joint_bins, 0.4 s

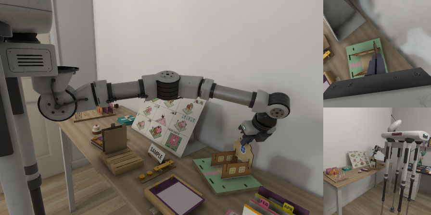R joints 10 100 109 46 96 102 56, 862 -255 960, 18 51 -84, 95 -32 1, 2. Torso joints 649. Base. Camera 210 -677 1301, 50 82 -29, 86 -51 4

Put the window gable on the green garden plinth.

128 126 129 129 129 125 126 1 128 128 128 128
